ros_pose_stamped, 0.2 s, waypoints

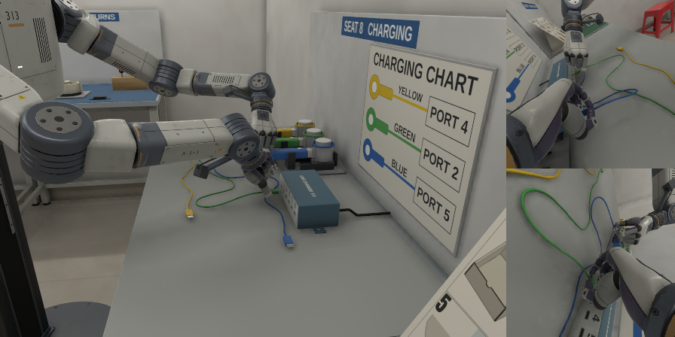R 650 12 23, 50 13 -86, -30 95 -3, 4, tips 18 33 107, 18 59 108, 6 45 62, -10 43 56, -22 42 50. L 589 197 41, -16 -19 -97, -28 95 -14, 0, tips 18 -38 106, 19 -52 109, 7 -45 64, -10 -43 57, -22 -42 51. Base. Camera 711 -848 435, -10 92 -38, 99 11 -1
right_pose: {position: {x: 0.6498, y: 0.0115, z: 0.0230}, orientation: {x: -0.151, y: 0.952, z: 0.028, w: 0.266}}
right_gripper: {position: 0.0042}
right_thumb: {thumb_x: 0.0182, thumb_y: 0.0326, thumb_z: 0.1069}
right_index: {index_x: 0.0181, index_y: 0.0590, index_z: 0.1085}
right_middle: {middle_x: 0.0063, middle_y: 0.0448, middle_z: 0.0624}
right_ring: {ring_x: -0.0102, ring_y: 0.0426, ring_z: 0.0559}
right_little: {little_x: -0.0220, little_y: 0.0421, little_z: 0.0505}
left_pose: {position: {x: 0.5891, y: 0.1969, z: 0.0412}, orientation: {x: 0.136, y: -0.983, z: 0.083, w: 0.094}}
left_gripper: {position: 0.0000}
left_thumb: {thumb_x: 0.0180, thumb_y: -0.0380, thumb_z: 0.1062}
left_index: {index_x: 0.0193, index_y: -0.0515, index_z: 0.1086}
left_middle: {middle_x: 0.0067, middle_y: -0.0452, middle_z: 0.0636}
left_ring: {ring_x: -0.0103, ring_y: -0.0429, ring_z: 0.0567}
left_little: {little_x: -0.0219, little_y: -0.0419, little_z: 0.0515}
base: {forward: 0.0000, left: 0.0000, turn_left: 0.000}

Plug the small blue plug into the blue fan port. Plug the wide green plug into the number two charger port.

right_pose: {position: {x: 0.6518, y: 0.0118, z: 0.0230}, orientation: {x: -0.151, y: 0.952, z: 0.028, w: 0.266}}
right_gripper: {position: 0.0003}
right_thumb: {thumb_x: 0.0183, thumb_y: 0.0395, thumb_z: 0.1036}
right_index: {index_x: 0.0191, index_y: 0.0532, index_z: 0.1054}
right_middle: {middle_x: 0.0063, middle_y: 0.0448, middle_z: 0.0623}
right_ring: {ring_x: -0.0104, ring_y: 0.0428, ring_z: 0.0558}
right_little: {little_x: -0.0216, little_y: 0.0421, little_z: 0.0504}
left_pose: {position: {x: 0.5960, y: 0.1979, z: 0.0392}, orientation: {x: 0.132, y: -0.984, z: 0.079, w: 0.094}}
left_thumb: {thumb_x: 0.0199, thumb_y: -0.0567, thumb_z: 0.0941}
left_index: {index_x: 0.0231, index_y: -0.0334, index_z: 0.0945}
left_middle: {middle_x: 0.0067, middle_y: -0.0453, middle_z: 0.0636}
left_ring: {ring_x: -0.0104, ring_y: -0.0430, ring_z: 0.0566}
left_little: {little_x: -0.0215, little_y: -0.0419, little_z: 0.0513}
